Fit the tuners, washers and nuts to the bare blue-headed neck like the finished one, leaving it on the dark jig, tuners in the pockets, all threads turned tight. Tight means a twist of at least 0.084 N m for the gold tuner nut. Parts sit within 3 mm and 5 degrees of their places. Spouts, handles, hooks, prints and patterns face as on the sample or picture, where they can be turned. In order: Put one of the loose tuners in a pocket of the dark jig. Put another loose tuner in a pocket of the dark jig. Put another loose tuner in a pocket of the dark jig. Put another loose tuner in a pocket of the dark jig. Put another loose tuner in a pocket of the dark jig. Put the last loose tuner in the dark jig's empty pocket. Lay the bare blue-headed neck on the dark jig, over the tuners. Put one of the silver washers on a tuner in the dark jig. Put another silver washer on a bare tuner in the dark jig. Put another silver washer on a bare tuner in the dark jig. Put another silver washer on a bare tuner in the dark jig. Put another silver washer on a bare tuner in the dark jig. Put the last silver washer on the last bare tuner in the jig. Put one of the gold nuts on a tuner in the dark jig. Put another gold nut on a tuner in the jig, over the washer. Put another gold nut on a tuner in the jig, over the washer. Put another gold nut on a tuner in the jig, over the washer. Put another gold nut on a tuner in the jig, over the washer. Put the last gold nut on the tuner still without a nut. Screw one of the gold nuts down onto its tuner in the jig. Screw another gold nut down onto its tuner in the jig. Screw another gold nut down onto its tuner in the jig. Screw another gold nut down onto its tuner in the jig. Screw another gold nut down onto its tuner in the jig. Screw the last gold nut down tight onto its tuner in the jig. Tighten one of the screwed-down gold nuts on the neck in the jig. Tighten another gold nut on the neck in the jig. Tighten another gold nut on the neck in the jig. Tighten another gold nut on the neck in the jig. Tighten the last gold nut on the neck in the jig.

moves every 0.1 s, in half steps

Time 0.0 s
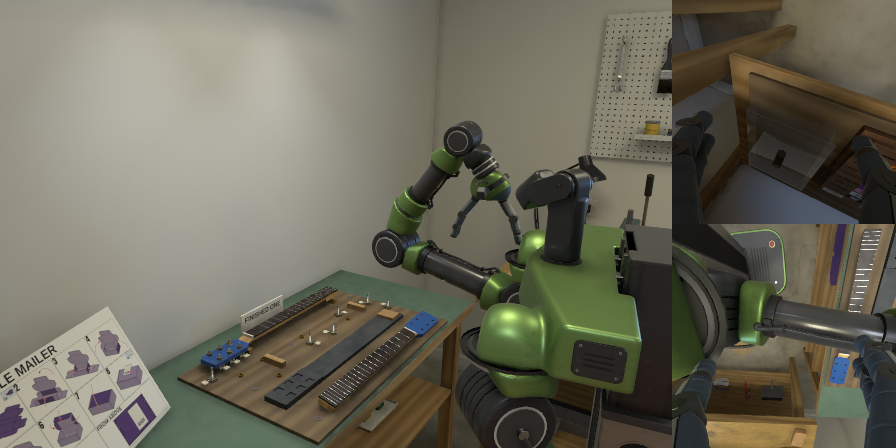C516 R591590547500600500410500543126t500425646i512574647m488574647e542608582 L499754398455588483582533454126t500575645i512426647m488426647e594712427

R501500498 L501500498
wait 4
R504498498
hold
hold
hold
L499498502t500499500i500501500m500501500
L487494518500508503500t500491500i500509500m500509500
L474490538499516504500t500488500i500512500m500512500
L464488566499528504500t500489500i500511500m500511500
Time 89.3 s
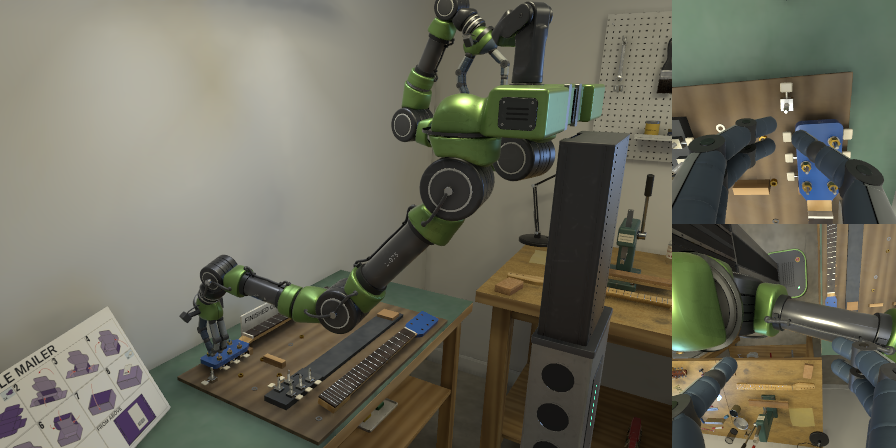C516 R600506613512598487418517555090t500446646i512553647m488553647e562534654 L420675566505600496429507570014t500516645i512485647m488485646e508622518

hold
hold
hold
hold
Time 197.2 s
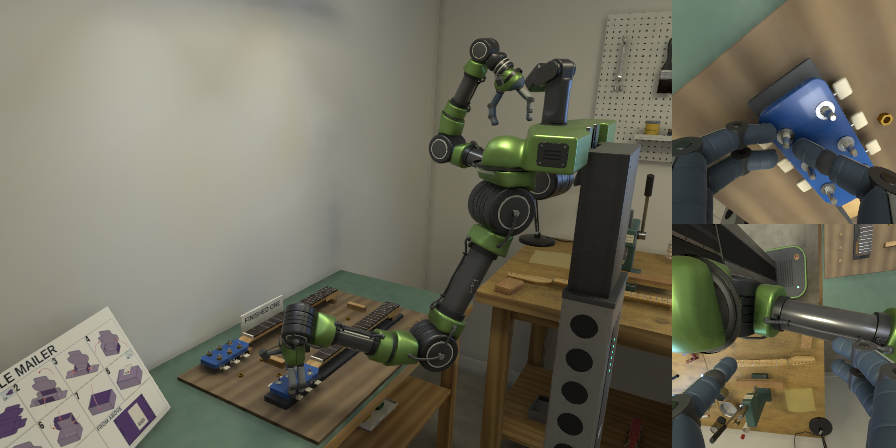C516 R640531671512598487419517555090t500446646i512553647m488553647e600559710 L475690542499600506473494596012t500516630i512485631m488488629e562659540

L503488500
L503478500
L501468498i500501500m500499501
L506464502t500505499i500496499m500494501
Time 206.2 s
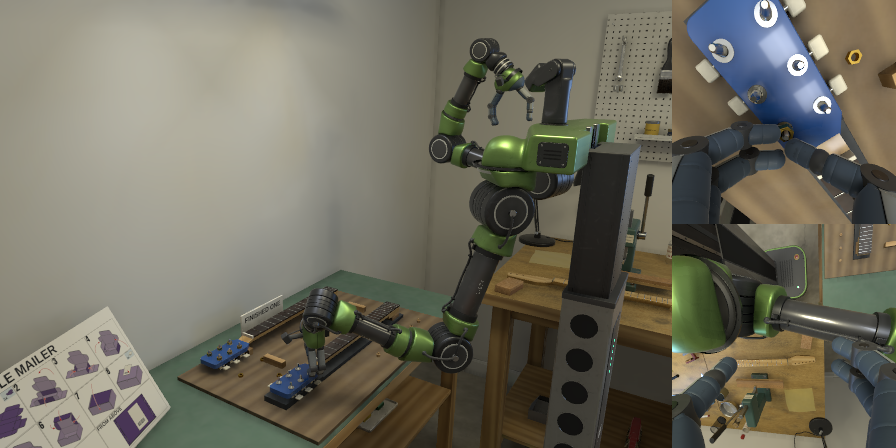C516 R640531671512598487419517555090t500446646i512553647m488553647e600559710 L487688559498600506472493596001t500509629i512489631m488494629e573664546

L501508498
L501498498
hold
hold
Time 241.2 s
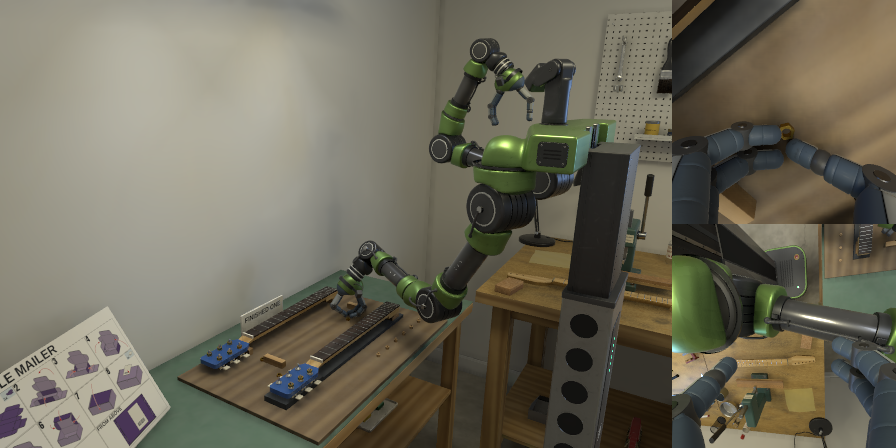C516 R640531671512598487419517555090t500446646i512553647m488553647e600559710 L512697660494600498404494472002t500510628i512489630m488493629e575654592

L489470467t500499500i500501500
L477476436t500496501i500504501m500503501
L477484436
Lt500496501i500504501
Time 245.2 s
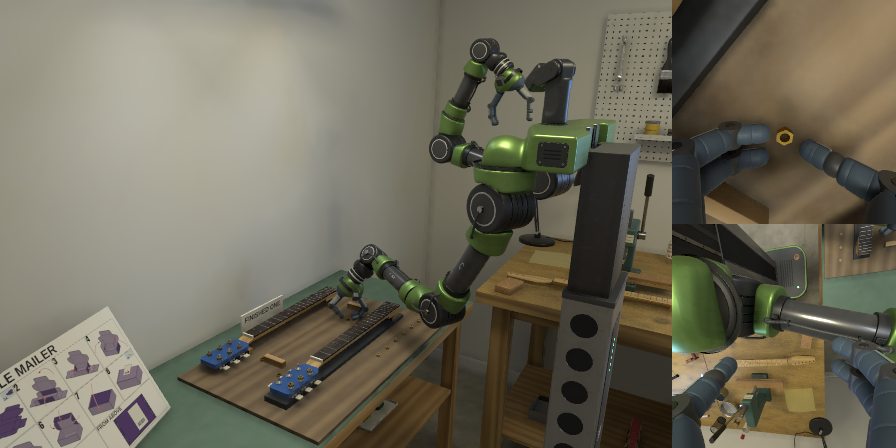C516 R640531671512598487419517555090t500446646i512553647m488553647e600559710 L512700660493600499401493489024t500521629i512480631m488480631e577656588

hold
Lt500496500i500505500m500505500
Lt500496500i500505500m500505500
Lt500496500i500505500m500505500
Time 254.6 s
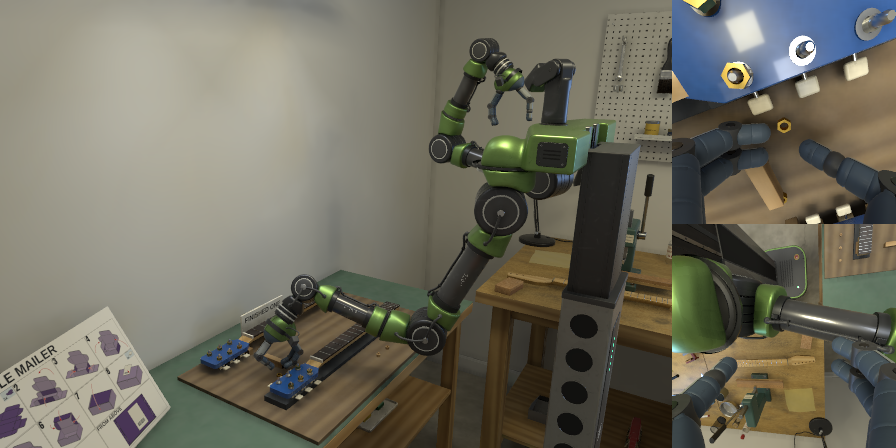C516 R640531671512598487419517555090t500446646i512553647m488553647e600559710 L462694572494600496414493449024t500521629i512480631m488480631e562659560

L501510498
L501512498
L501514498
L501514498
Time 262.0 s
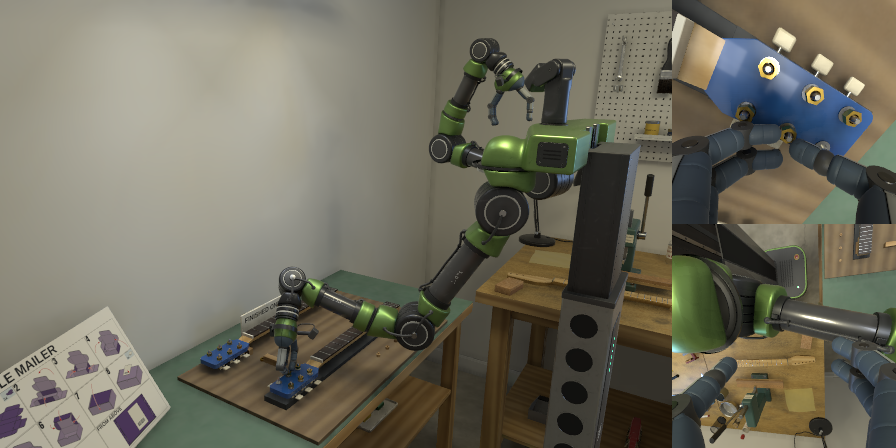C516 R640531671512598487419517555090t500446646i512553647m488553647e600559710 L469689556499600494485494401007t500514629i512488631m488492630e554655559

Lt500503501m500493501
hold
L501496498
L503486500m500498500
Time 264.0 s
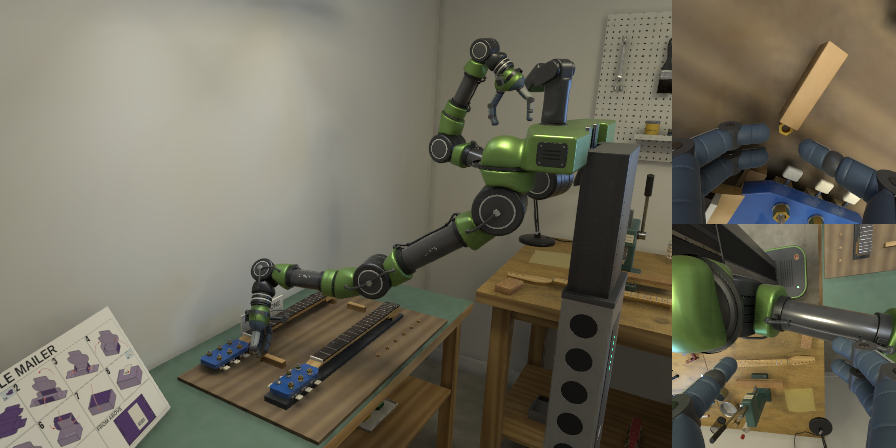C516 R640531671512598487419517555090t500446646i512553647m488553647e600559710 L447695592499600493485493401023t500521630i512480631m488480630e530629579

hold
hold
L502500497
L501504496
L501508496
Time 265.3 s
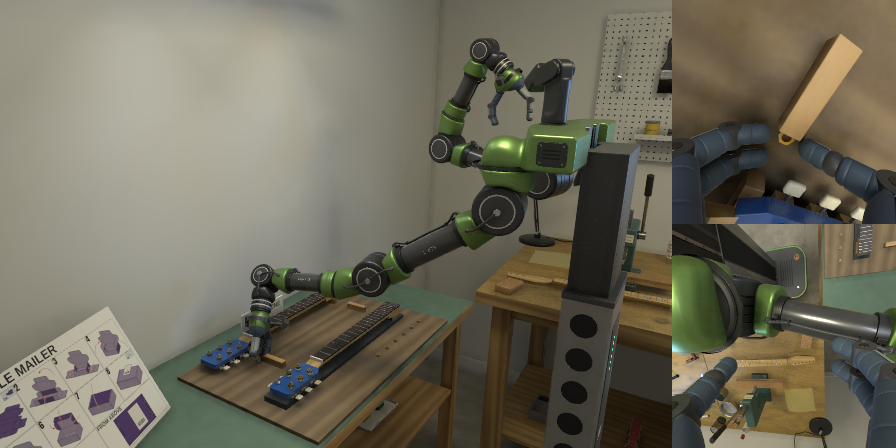C516 R640531671512598487419517555090t500446646i512553647m488553647e600559710 L447700592499600493485493401023t500521630i512480630m488480630e529627579

hold
L504498498
hold
Li500499501m500499501
hold
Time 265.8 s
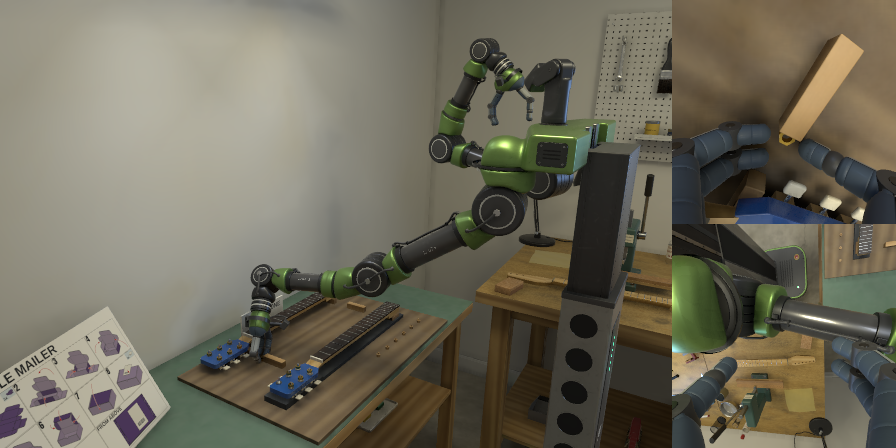C516 R640531671512598487419517555090t500446646i512553647m488553647e600559710 L447700592499600493485493401023t500521630i512480630m488480630e529627579

Li500499501
hold
L502498497t500496500i500503501m500504501
Lt500495500i500505500m500505500
Lt500495500m500505500
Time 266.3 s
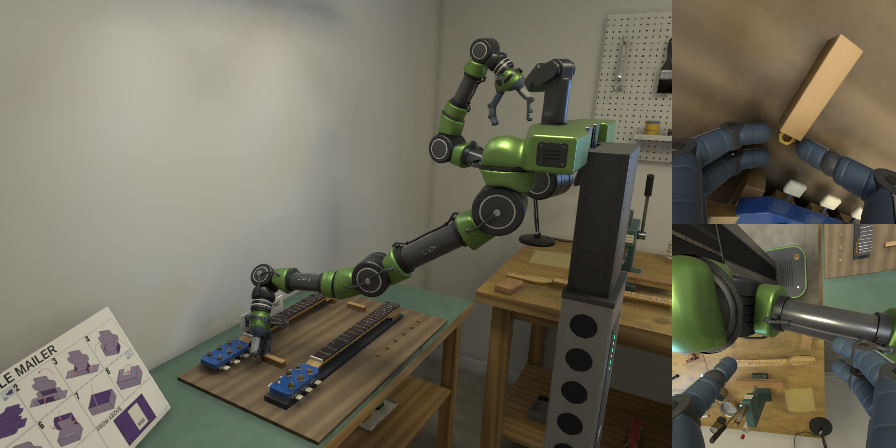C516 R640531671512598487419517555090t500446646i512553647m488553647e600559710 L447700592499600493485493401018t500518630i512482631m488482631e529627579

Lt500495500i500505500m500505500
Lt500495500i500505500m500505500
Lt500495500i500505500m500505500
Lt500495500i500505500m500505500
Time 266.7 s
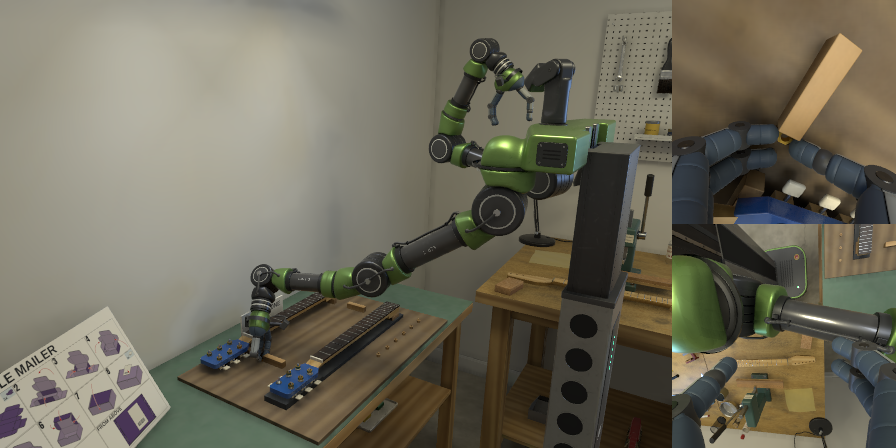C516 R640531671512598487419517555090t500446646i512553647m488553647e600559710 L447700591499600493485493401007t500512630i512488631m488488631e529627579

Lt500500499i500499500m500505500
Lt500501500i500499500m500505500
Lt500499500i500501500m500503500
Lt500496499i500503499m500500499
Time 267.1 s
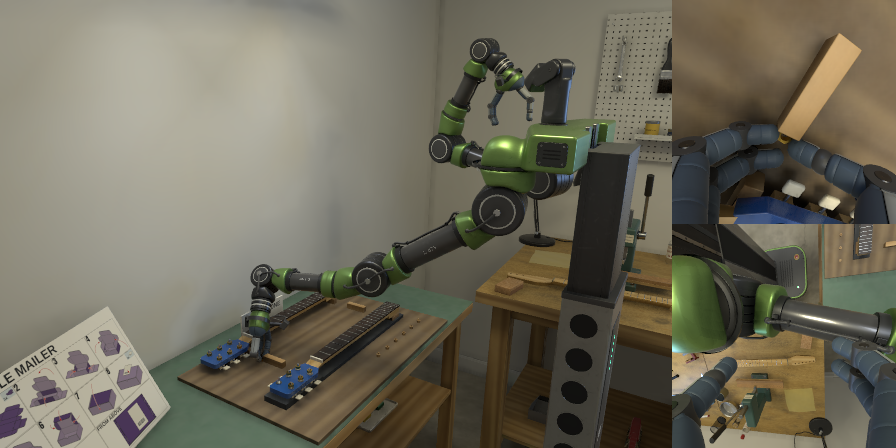C516 R640531671512598487419517555090t500446646i512553647m488553647e600559710 L447700591499600493485493401004t500512630i512487631m488493631e529627579

Lt500495498i500504499m500500499
Lm500500499
Li500504498m500501499
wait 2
L504492498
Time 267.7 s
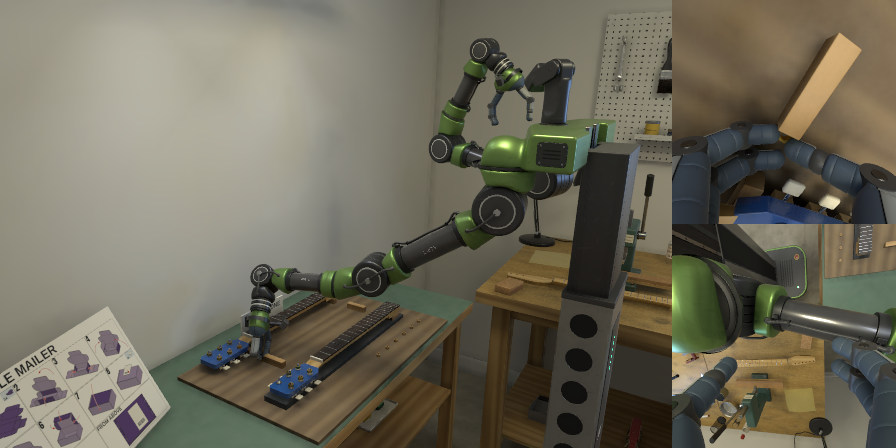C516 R640531671512598487419517555090t500446646i512553647m488553647e600559710 L447700591499600493485493401001t500509629i512488631m488494629e529627579

L504484498
L504476498
L505468496
L510460480t500499499i500503499m500499501
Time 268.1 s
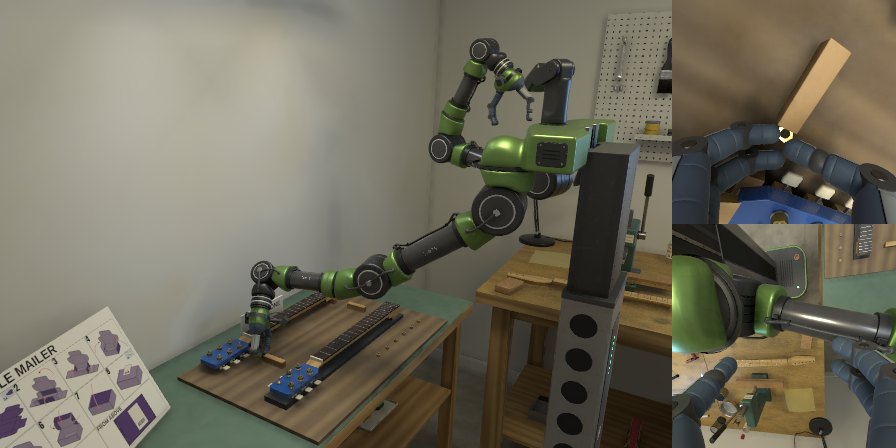C516 R640531671512598487419517555090t500446646i512553647m488553647e600559710 L447696591499600493485493401001t500509629i512488631m488494629e529629579

L519454457500498500500
L532452419501496498500
L544452389501494498500
L552454365500492500500
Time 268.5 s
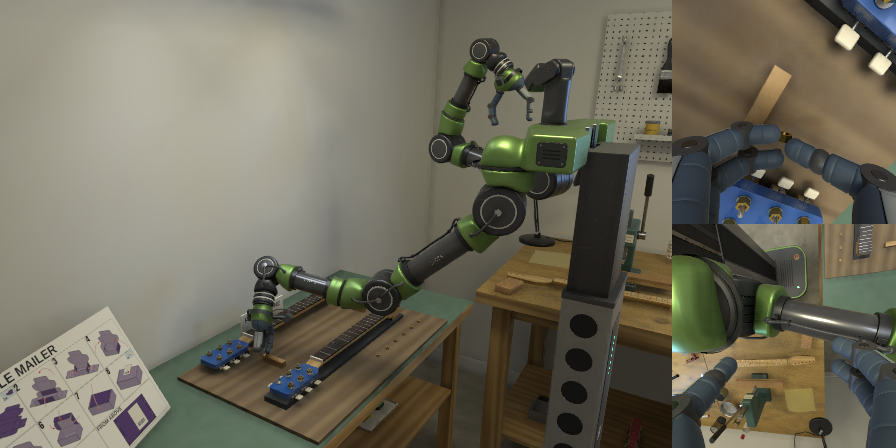C516 R640531671512598487419517555090t500446646i512553647m488553647e600559710 L451689579499600494487493401001t500509629i512489631m488493630e535638573

L556456355500490500500
L558460354498490499500t500498499
L556466360498492499500
L547480381498494499500t500497498i500503498m500501499
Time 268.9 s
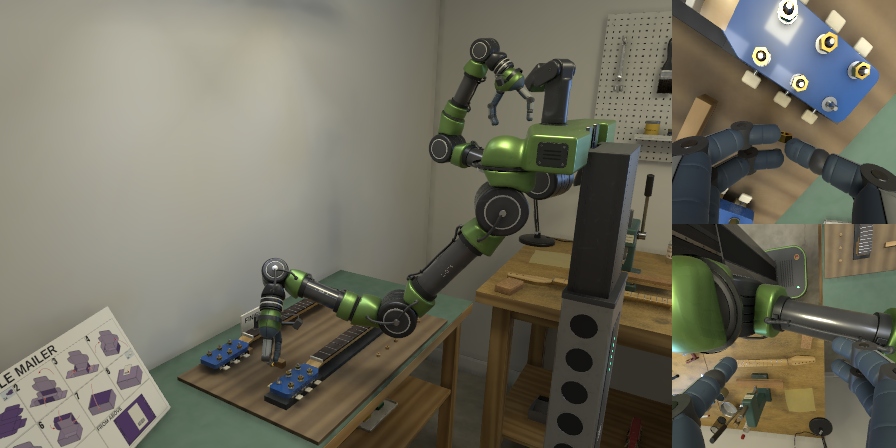C516 R640531671512598487419517555090t500446646i512553647m488553647e600559710 L460683557499600493491493401001t500509629i512489631m488493630e543648562

L537494408
L524502443i500504498
L513502472500498500500t500498499i500503498
Lt500499500i500503499m500499501
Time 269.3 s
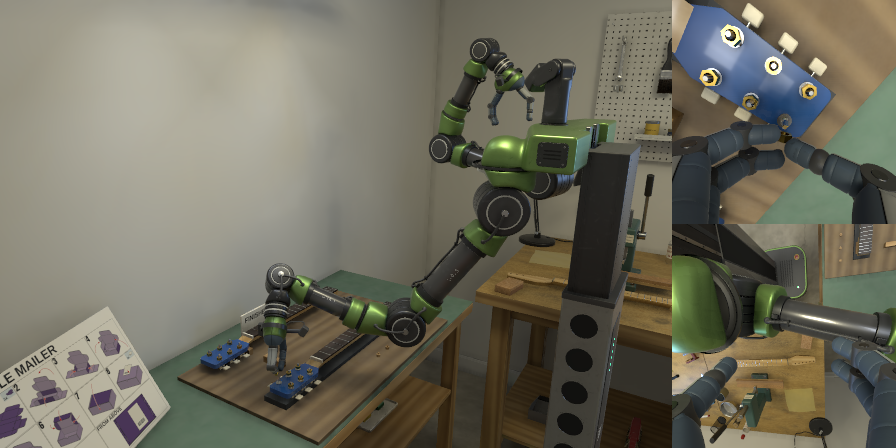C516 R640531671512598487419517555090t500446646i512553647m488553647e600559710 L463683548499600494493494400001t500509629i512488631m488494629e548651557

hold
hold
Lt500498499
L503500500
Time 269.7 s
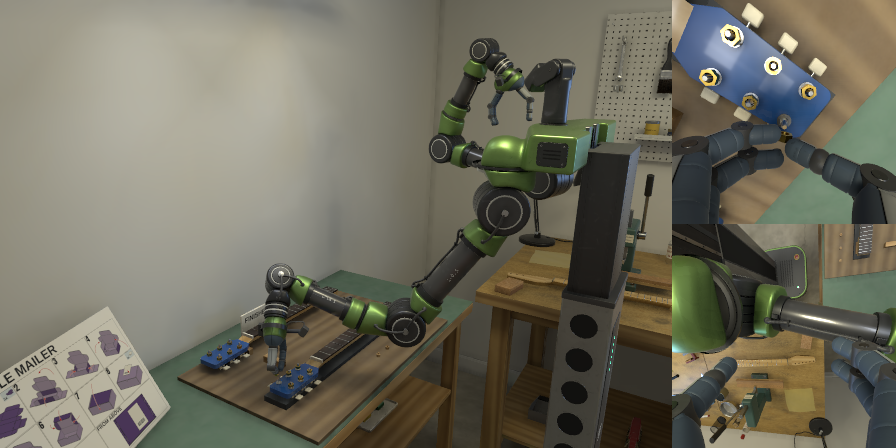C516 R640531671512598487419517555090t500446646i512553647m488553647e600559710 L463683548499600493493493400001t500509629i512489631m488493630e548651557

L504502498499500512500
L504506498497500520500
L504510498497500520500
L503512500
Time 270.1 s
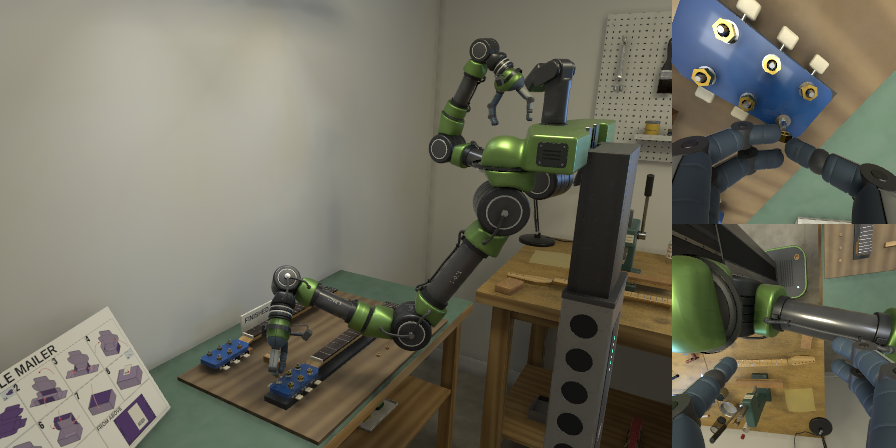C516 R640531671512598487419517555090t500446646i512553647m488553647e600559710 L463684547491599492494492401001t500509629i512489631m488493630e551654556

L501512498
L500512500
L501512498
L503512500
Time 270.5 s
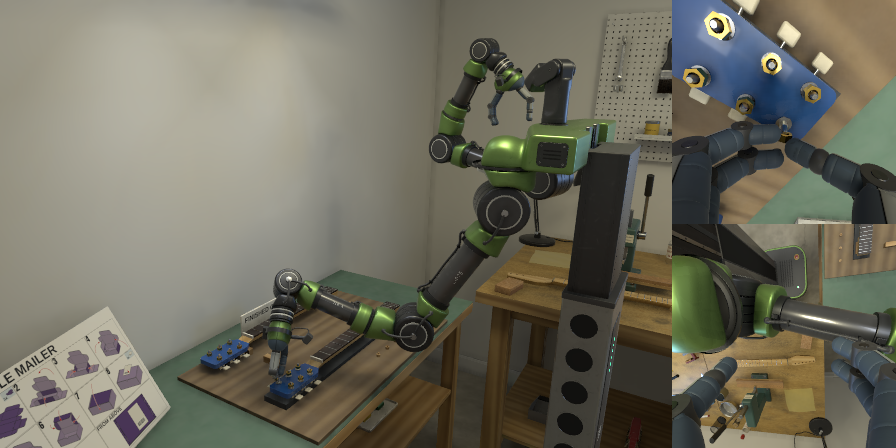C516 R640531671512598487419517555090t500446646i512553647m488553647e600559710 L463686547490599492494492401001t500509629i512489631m488493630e553655556

L503512500
L503512500
L503512500t500499500m500501500
L503510500t500499500
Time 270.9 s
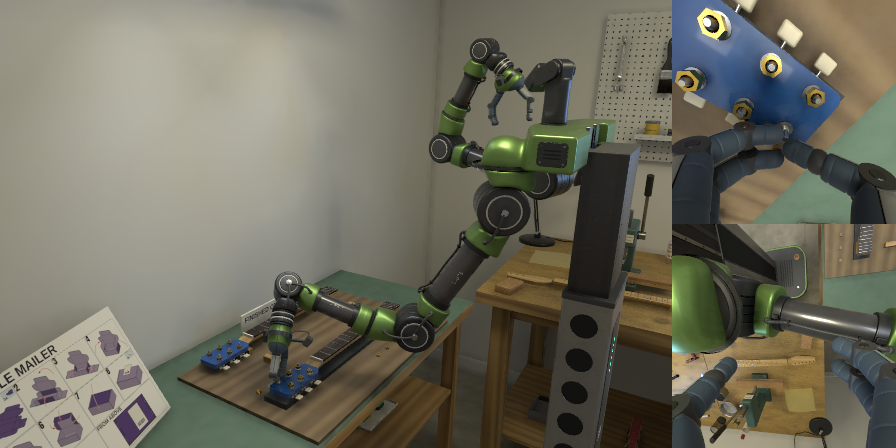C516 R640531671512598487419517555090t500446646i512553647m488553647e600559710 L463688547490599492494492401000t500507628i512491630m488493630e553655556

L503508500i500501500
hold
hold
L501498498
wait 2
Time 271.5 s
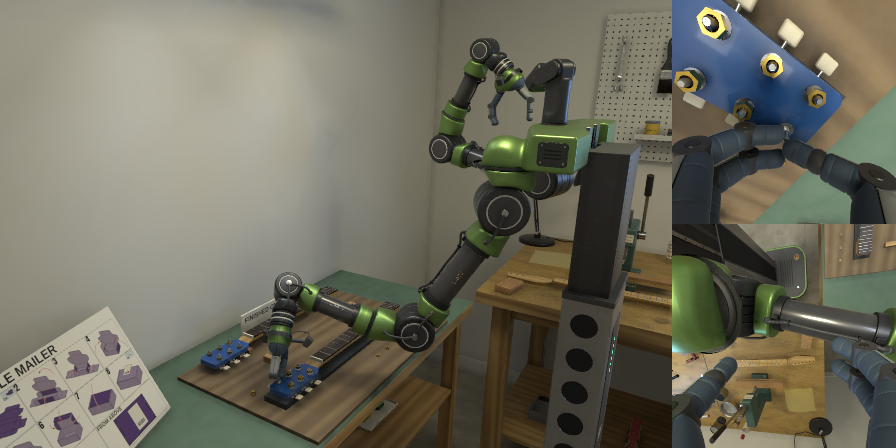C516 R640531671512598487419517555090t500446646i512553647m488553647e600559710 L463689547490599492494492401000t500507628i512491630m488494630e553655556

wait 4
Lt500501500i500499500m500499500
Lt500503500i500497500m500497500
Lt500504500i500496500m500496500
Lt500506500i500494500m500493500
Lt500507500m500493500
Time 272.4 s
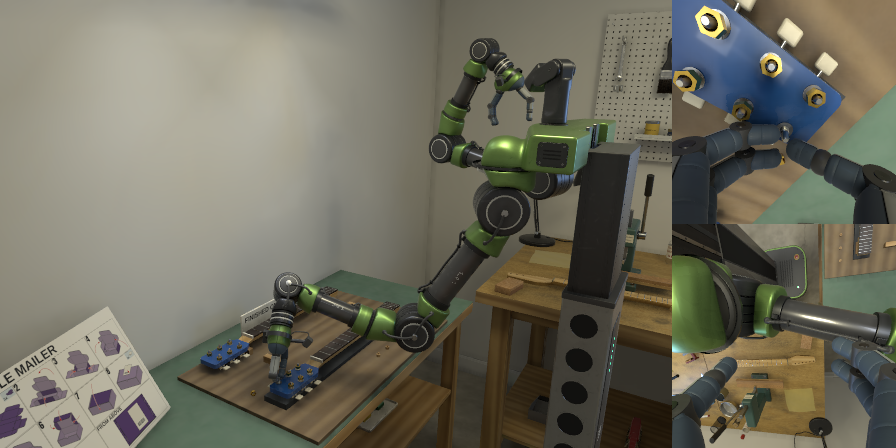C516 R640531671512598487419517555090t500446646i512553647m488553647e600559710 L463689547490599492494492401006t500512628i512487630m488490630e553655556

Lt500505501
Lt500503501m500497501
hold
L503496500
L503488500m500499500
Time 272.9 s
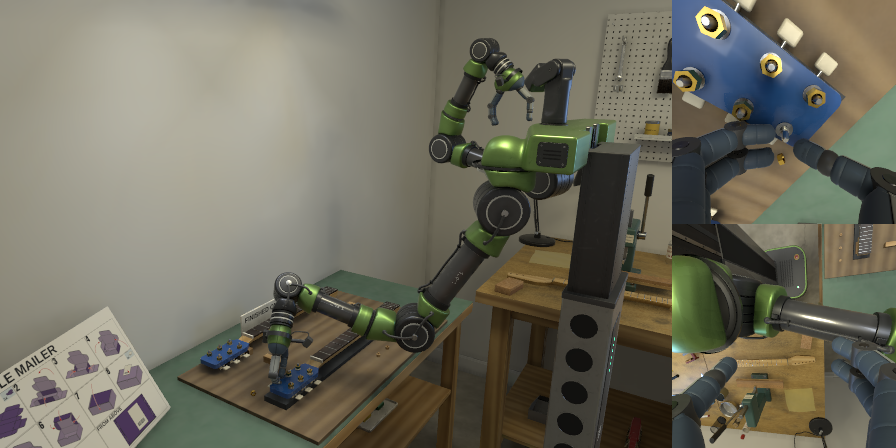C516 R640531671512598487419517555090t500446646i512553647m488553647e600559710 L463689547490599492494492401015t500517629i512484630m488485631e553655556

L503478500
L503468500
L500466500
L500474500
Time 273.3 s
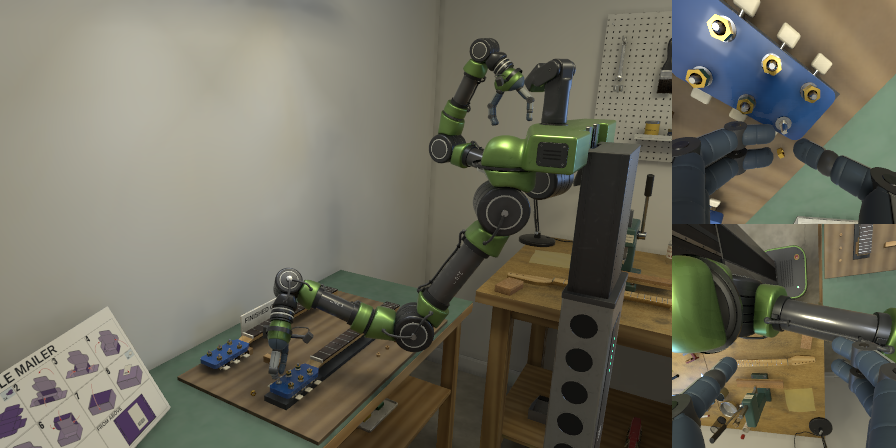C516 R640531671512598487419517555090t500446646i512553647m488553647e600559710 L463686547490599492494492401015t500517629i512484630m488484631e553654556

hold
hold
hold
hold
L483508500502490497500t500505500i500496500m500496500
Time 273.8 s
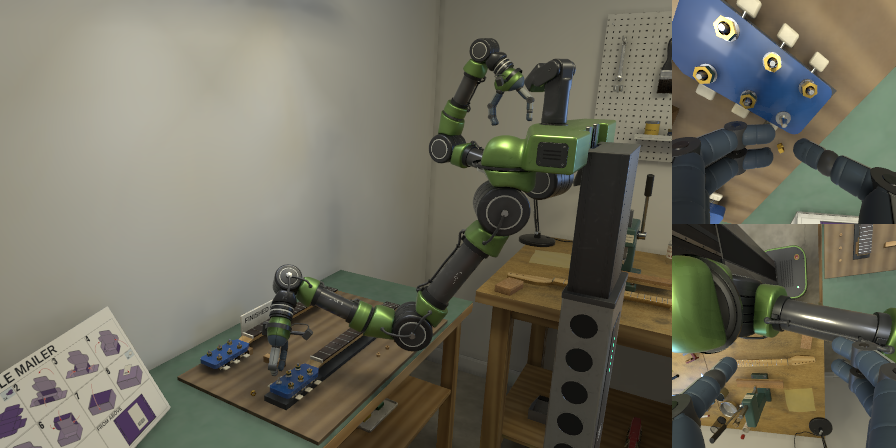C516 R640531671512598487419517555090t500446646i512553647m488553647e600559710 L463683547490599492494492401015t500517629i512484630m488484631e552654556

L462520502506478495500
L439532502510462490500
L428542504511452488500t500501500
L436544503511452488500
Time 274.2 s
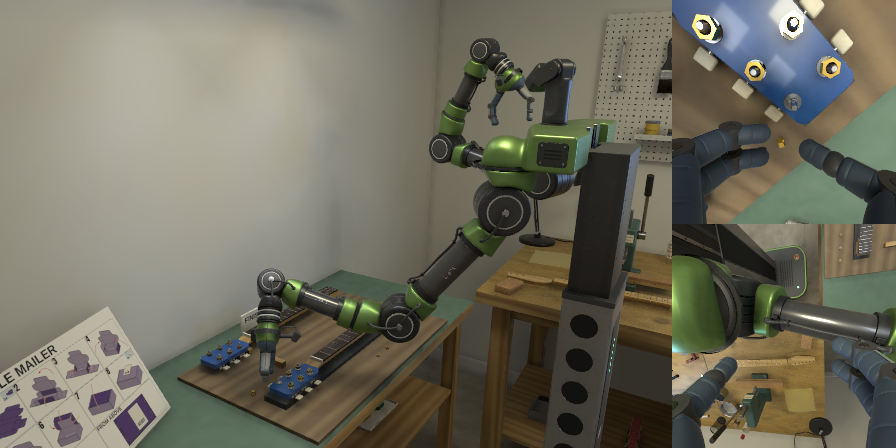C516 R640531671512598487419517555090t500446646i512553647m488553647e600559710 L455688548495600495510496401024t500521629i512480630m488480631e541647557

L452544502507460490500
L474540501505474494500
L490538500
L500534500
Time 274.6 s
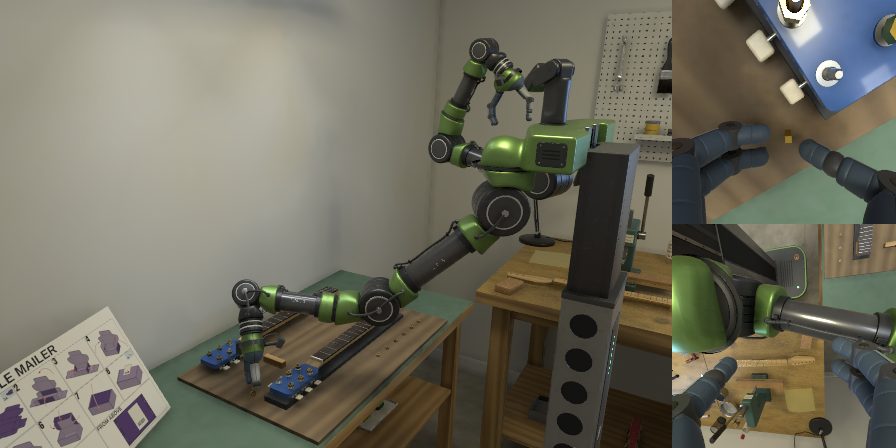C516 R640531671512598487419517555090t500446646i512553647m488553647e600559710 L449695548501600498527498404024t500521629i512480630m488480631e530637557

L503530500
hold
L500510500
L499502504
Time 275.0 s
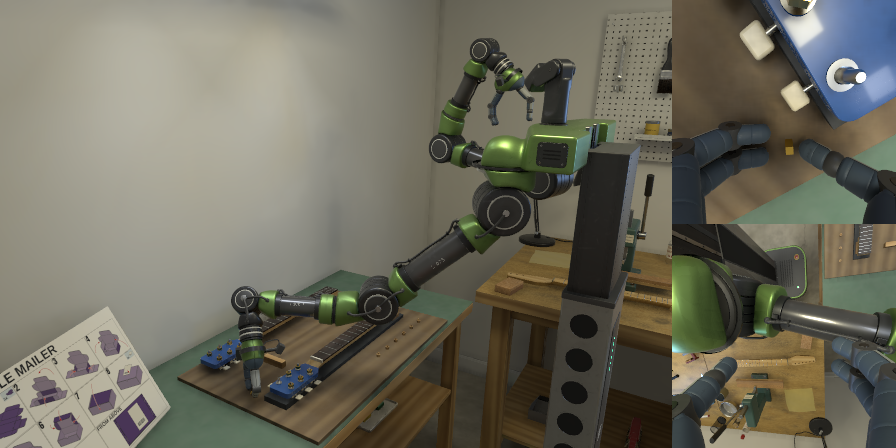C516 R640531671512598487419517555090t500446646i512553647m488553647e600559710 L449699548501600498527498404024t500521629i512480630m488480631e530636557

L498496506
L497492510
L497490510
L499492512
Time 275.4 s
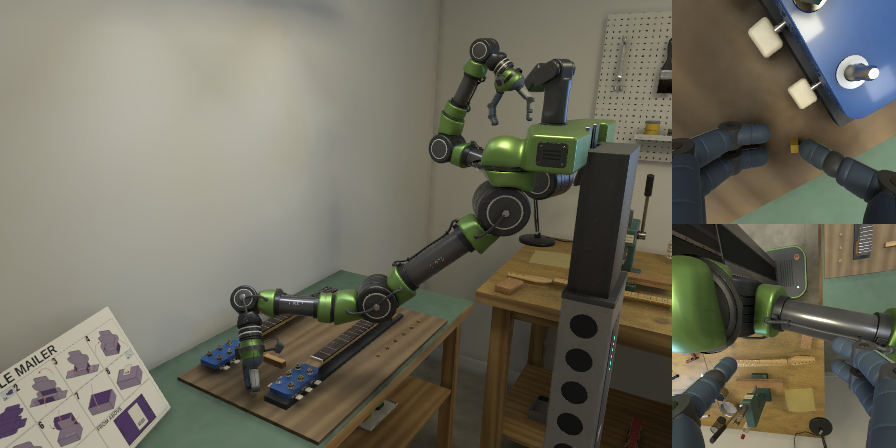C516 R640531671512598487419517555090t500446646i512553647m488553647e600559710 L448698550500600498527498404024t500521629i512480630m488480631e529635557

L499492512
L499492512
L497490510
L500486507
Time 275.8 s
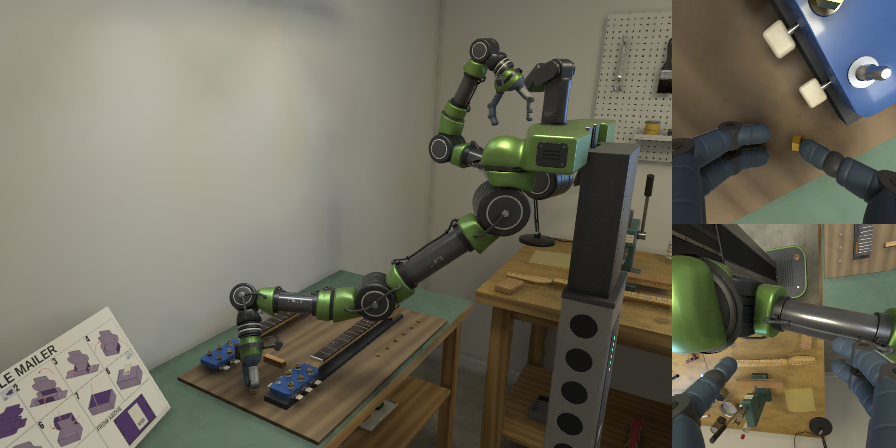C516 R640531671512598487419517555090t500446646i512553647m488553647e600559710 L447697552501600498527498404024t500521629i512480630m488480631e528634558

L500482503
hold
hold
hold
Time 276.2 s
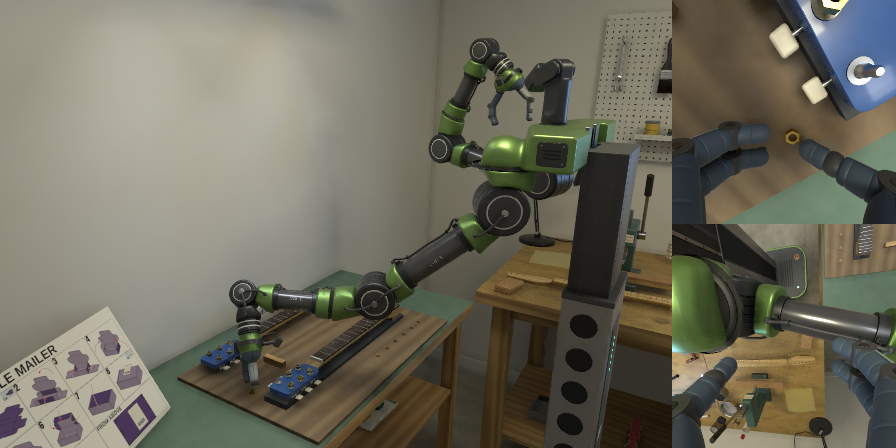C516 R640531671512598487419517555090t500446646i512553647m488553647e600559710 L447696552501600498527498404024t500521629i512480630m488480631e528634559

hold
L497498490496508499500
L490498483491516499500
L490498483491516499500
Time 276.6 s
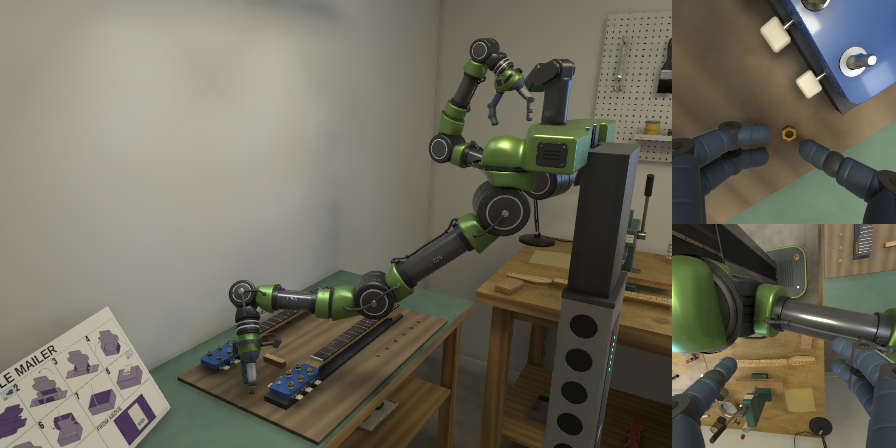C516 R640531671512598487419517555090t500446646i512553647m488553647e600559710 L446696550501600496523496403024t500521629i512480630m488480631e528633559

L495496489493512500500
hold
hold
L503498500
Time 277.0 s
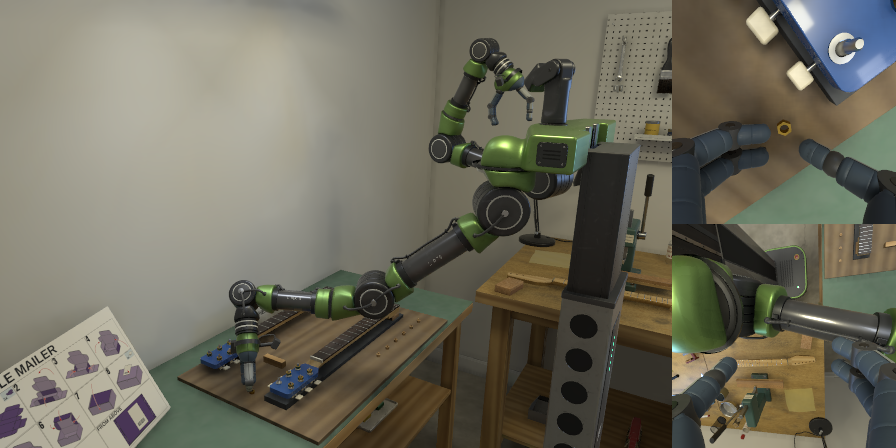C516 R640531671512598487419517555090t500446646i512553647m488553647e600559710 L446695550501600493519493402024t500521629i512480630m488480631e527633559

hold
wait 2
L503502500
L503506500
L503512500
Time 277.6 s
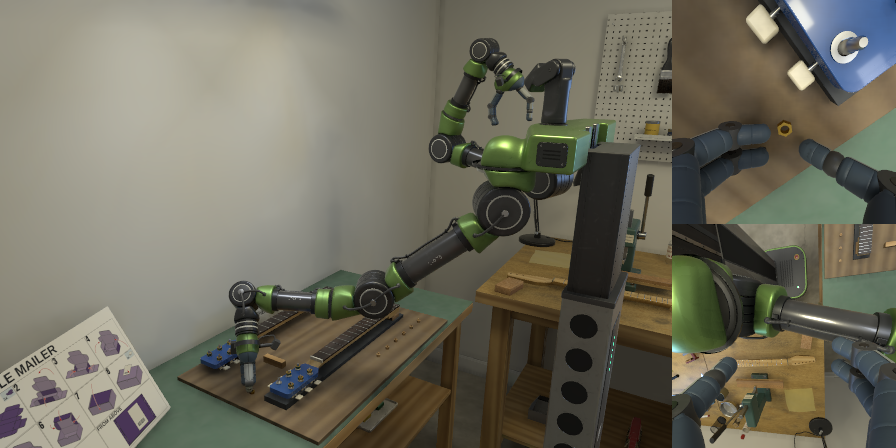C516 R640531671512598487419517555090t500446646i512553647m488553647e600559710 L446696550501600493519493402024t500521629i512480630m488480631e527633559

L503514500
L503514500
L501512498
L503512500
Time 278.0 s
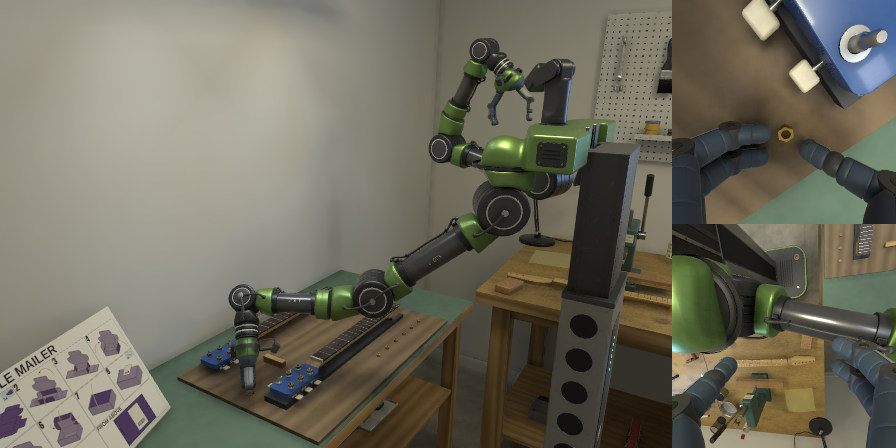C516 R640531671512598487419517555090t500446646i512553647m488553647e600559710 L445699550501600493519493402024t500521629i512480630m488480631e527632559

L503512500
L503510500
hold
L503496500
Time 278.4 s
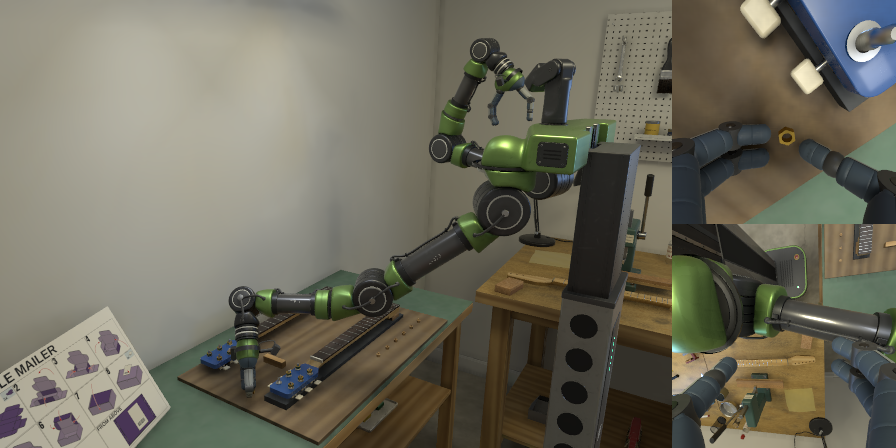C516 R640531671512598487419517555090t500446646i512553647m488553647e600559710 L445700550501600493519493402023t500521629i512481630m488481630e526632559

L504496498i500499501m500499501
hold
hold
hold
L503498500
